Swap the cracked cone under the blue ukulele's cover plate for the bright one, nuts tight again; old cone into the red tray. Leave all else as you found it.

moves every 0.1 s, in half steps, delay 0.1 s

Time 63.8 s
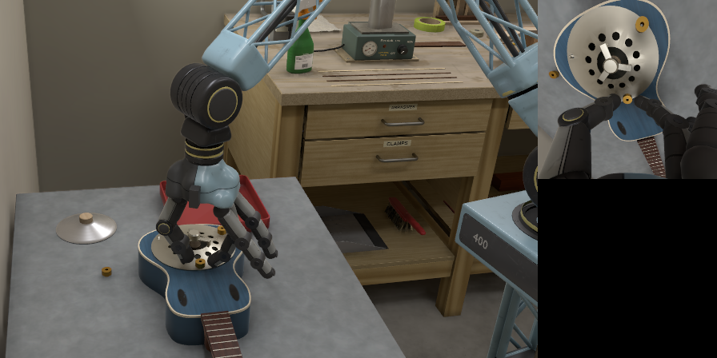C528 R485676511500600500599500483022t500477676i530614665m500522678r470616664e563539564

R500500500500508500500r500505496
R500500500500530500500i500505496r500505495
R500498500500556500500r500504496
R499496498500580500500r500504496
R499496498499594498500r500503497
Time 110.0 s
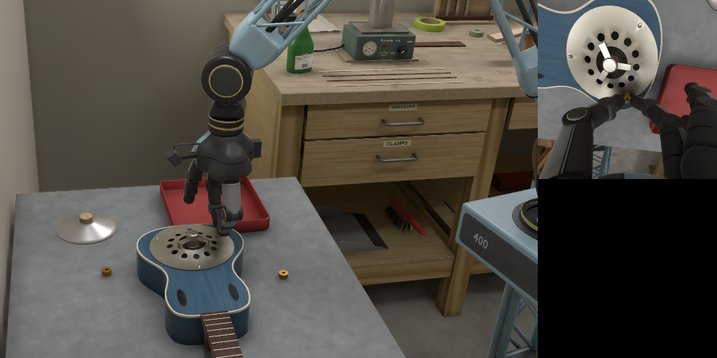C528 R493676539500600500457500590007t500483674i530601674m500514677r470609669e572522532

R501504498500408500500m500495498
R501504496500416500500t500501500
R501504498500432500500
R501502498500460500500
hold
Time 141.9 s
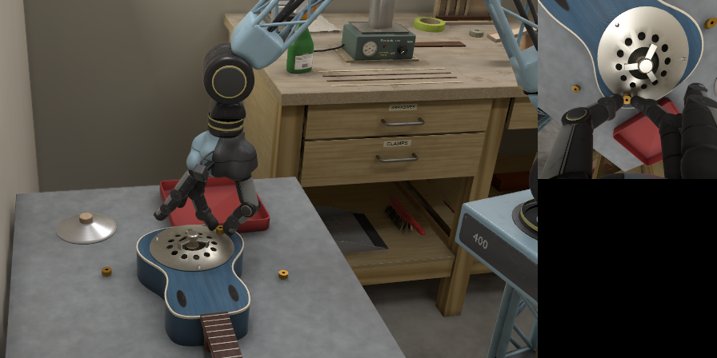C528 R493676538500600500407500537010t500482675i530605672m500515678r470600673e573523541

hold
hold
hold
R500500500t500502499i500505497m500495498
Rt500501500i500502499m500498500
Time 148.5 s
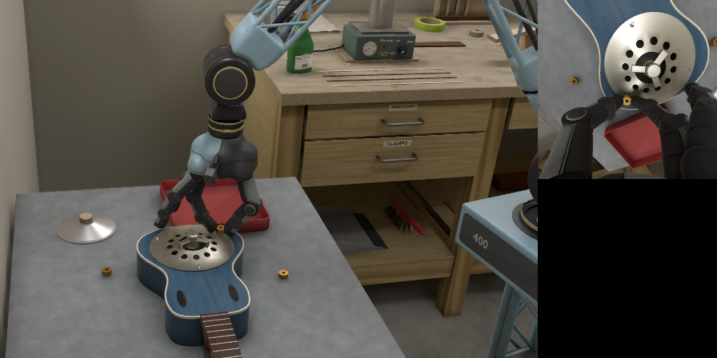C528 R493676538500600500404500526011t500481676i530601673m500516678r470601673e573524544

hold
hold
hold
R500494500
R502488499500502500500
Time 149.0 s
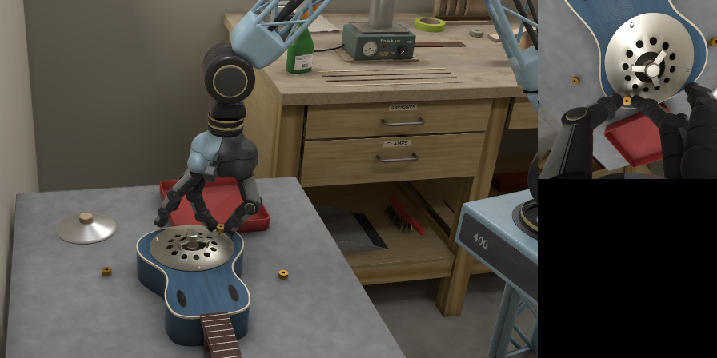C528 R493676538500600500404500526011t500481676i530601673m500515678r470601673e574524544

R507482502500512500500
R516480506500528500500
R535490514500560500500
R553504521500590500500
R562518525499604498500e524484475
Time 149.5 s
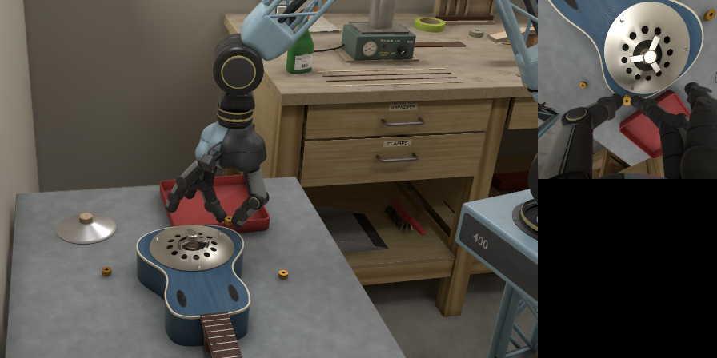C528 R498672540500600500416500554011t500481676i530601673m500515678r470601673e578521540

R564524525499606498500e519488478
R564530525499606498500e513490478
R562532523500608500500e507492478
R562538523500608500500
R560546524499602498500
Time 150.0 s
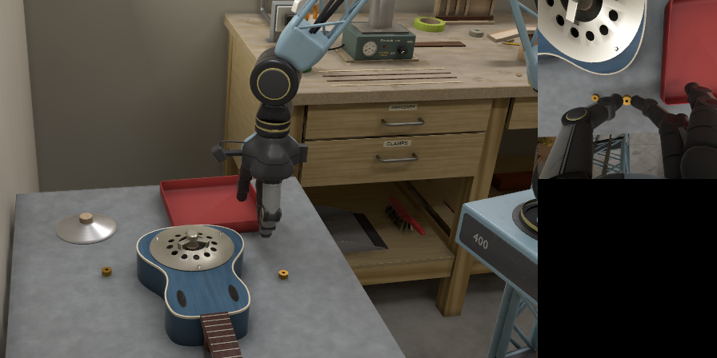C528 R514679546500600500497500600011t500481676i530601673m500515678r470601673e583517534

R544546518499574498500
R525542510502542499500
R509530504502516499500
R502520499
R500508500
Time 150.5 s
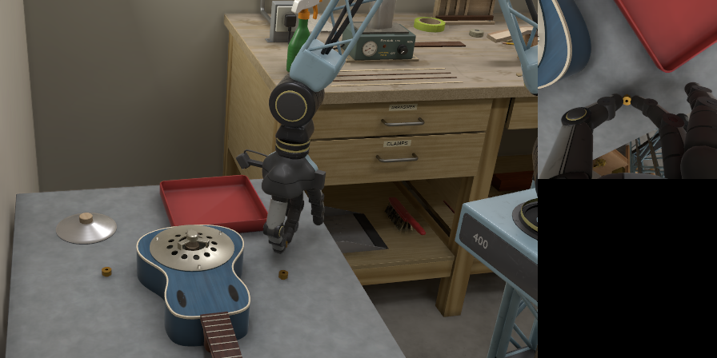C528 R522689549500600500543500590011t500481676i530601673m500515678r470601673e578519532

R500502500
hold
hold
hold
R500502500
hold
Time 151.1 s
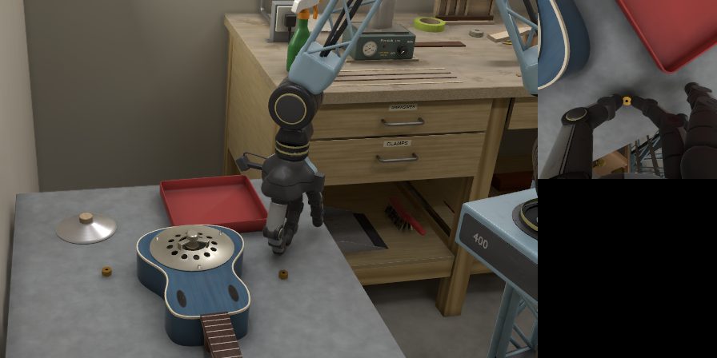C528 R522690549500600500542500591011t500481676i530601673m500515678r470601673e577520532

R500504500
R500504500
R500504500
R500504500
R500504500
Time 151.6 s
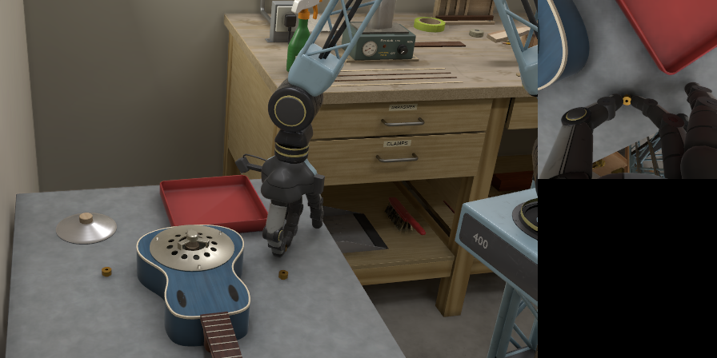C528 R522691549500600500542500591011t500481676i530601673m500515678r470601673e576521532

R500500500
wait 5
Rt500504498i500499500m500495498r500499501
Rt500502499m500498499r500499500
Rt500499500i500501500m500501500r500500499
Ri500501500r500501500
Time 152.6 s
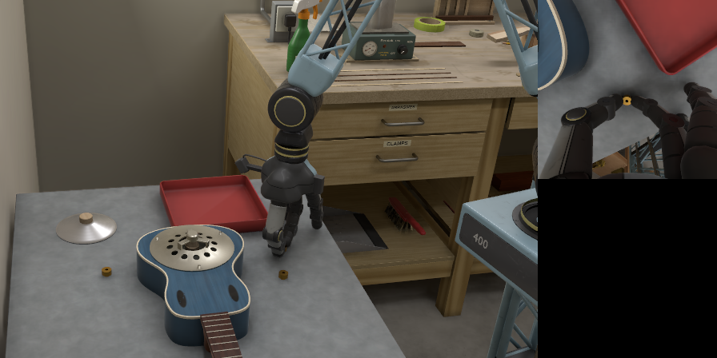C528 R522691549500600500542500591012t500480676i530600673m500516678r470600673e576521532

Rt500499500r500501500
Rt500499500m500501500
Rt500497500m500502500
Rt500493500i500504498m500507500r500504498
Rt500493500i500513492m500507500r500513492
Rt500495500i500516489m500505500r500516489
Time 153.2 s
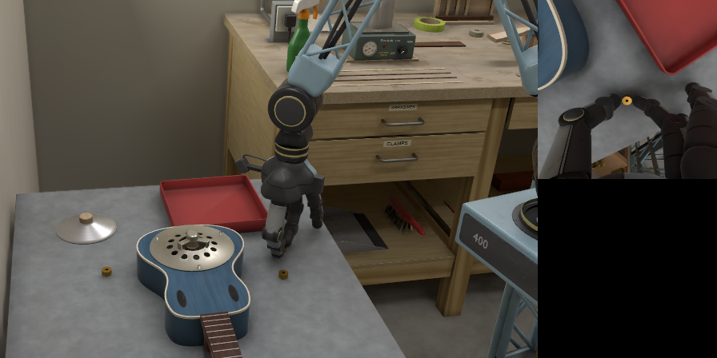C528 R522691549500600500542500591021t500476676i530603672m500520678r470604672e576521532

Rt500498500i500515489r500515489
Ri500512491r500511491
Ri500508494r500508494
R500496500
R500490500t500499500i500501499m500502500
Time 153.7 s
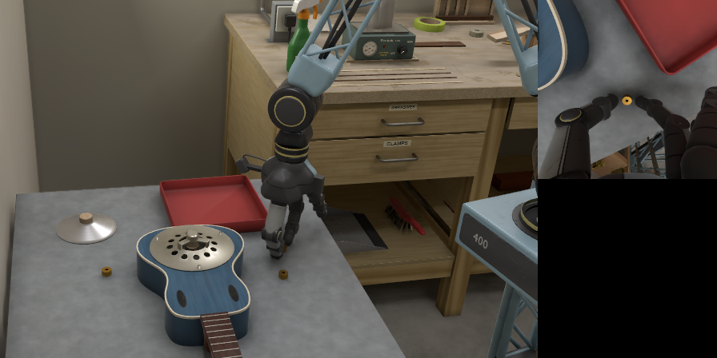C528 R522691549500600500542500591027t500473676i530624658m500523678r470624658e576521532

R500480500m500503500
R495470497499496502500m500502500
R476458486496478507500i500502498
R451446471491454515500i500503497
R432442462489440521500
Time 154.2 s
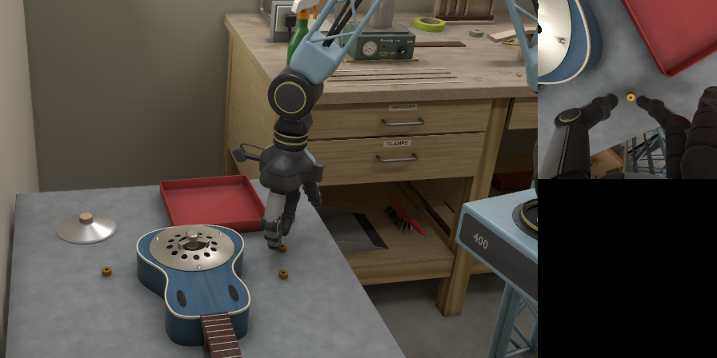C528 R519684547497600498533503594030t500472676i530622659m500526678r470624657e581518532

R426446461488436526500
R425454459491434529500
R425460459494434531500
R425462458494436533500
R421466457497436536500e507516573
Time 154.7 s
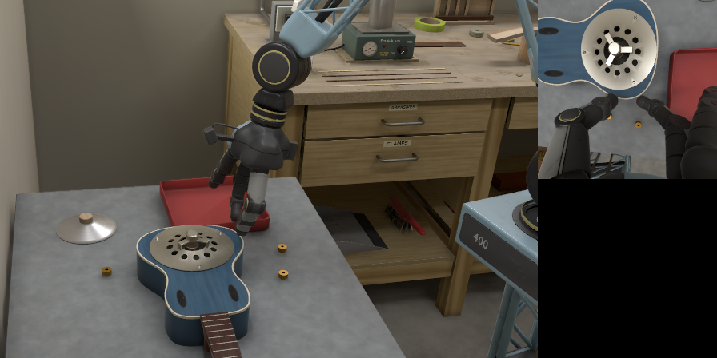C528 R499671536479597484474510596030t500472676i530622659m500526678r470624657e588516540

R421470459499436537500
R433482464501446535500
R449492472501458529500
R471502483500476516500
R488504493
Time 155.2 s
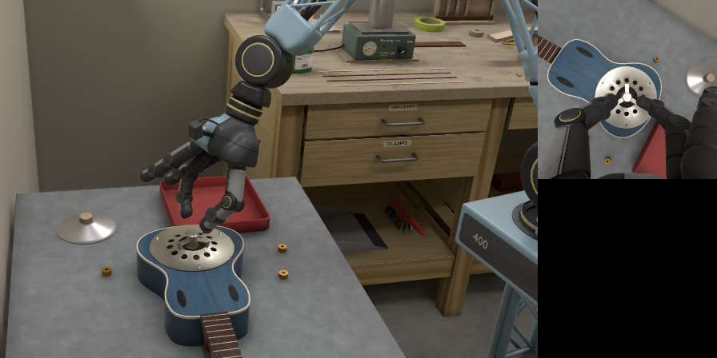C528 R482666527464589472431496573030t500472676i530622659m500526678r470624657e588521557

R497506497499498502500
R500502500499500502500
hold
hold
hold
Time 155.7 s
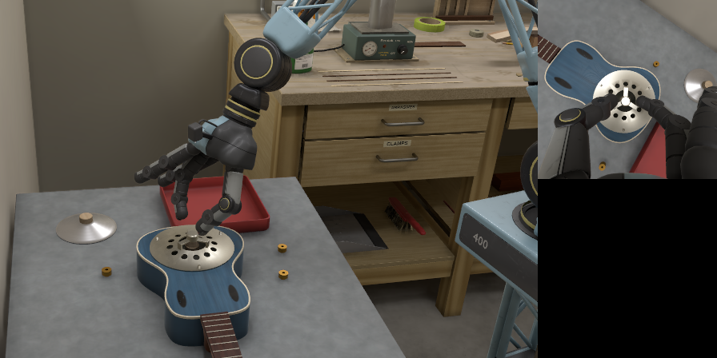C528 R482667527463588471430495572030t500472676i530622659m500526678r470624657e587523560

R500504500t500501500i500503497m500499500
R500510500t500503499i500502498m500495499
R502518499500502500500t500501500i500503497m500499500
R502524501i500504496
R501524502
R500522500
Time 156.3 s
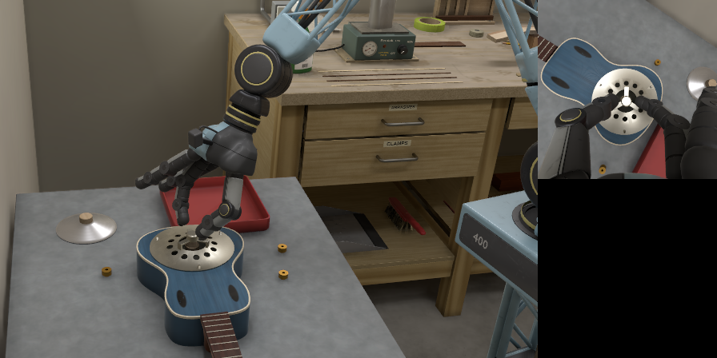C528 R482670527463588471431495572027t500473676i530621660m500524678r470624657e585524561

R499516498i500503497
R501510498
R500506500
Ri500503497
hold
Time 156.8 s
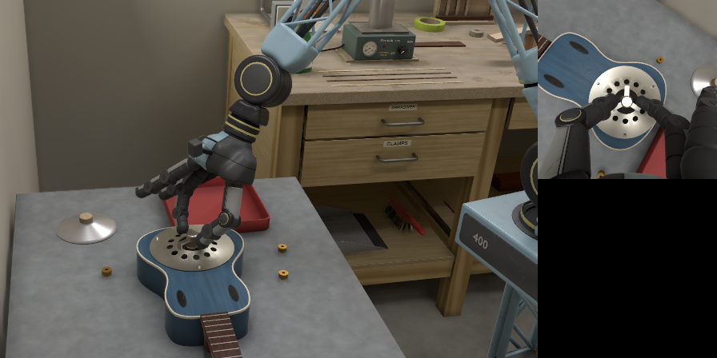C528 R482674527463588471431495572028t500473676i530621661m500524678r470624657e582526563

Rt500502500i500504496m500498500
Rt500505500m500495500
hold
Rt500505500m500495500
Rt500505500m500496500
Rt500506500m500499500
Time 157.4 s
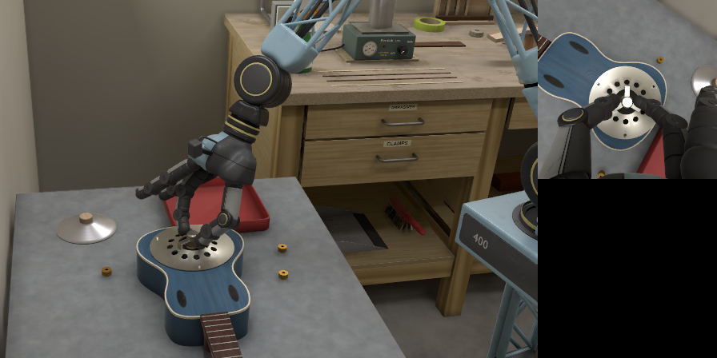C528 R482674527463588471431495572020t500476676i530620661m500520678r470624657e582526563

Rt500503499m500496499
Rt500506497i500502498m500490496r500497502
R501500502t500509496i500498502m500485494r500493506
Ri500494504r500493506
Rt500510497i500493505m500486495r500492506
Ri500493505r500492506
Ri500492505r500492506
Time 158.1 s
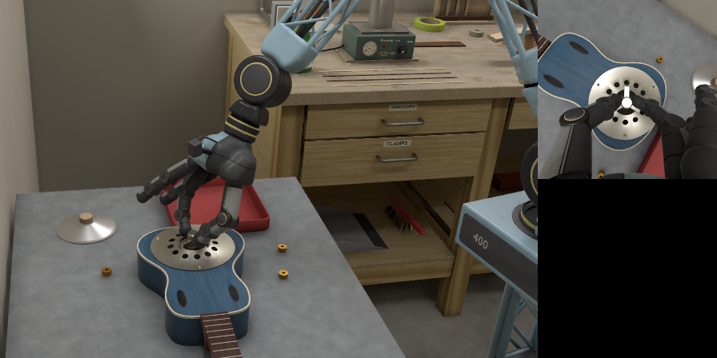C528 R482674527463588471431495572015t500478676i530612667m500517678r470615665e582526563

Rt500509497i500492505r500492505
hold
Ri500494503
Rr500494503
Ri500495502r500493504
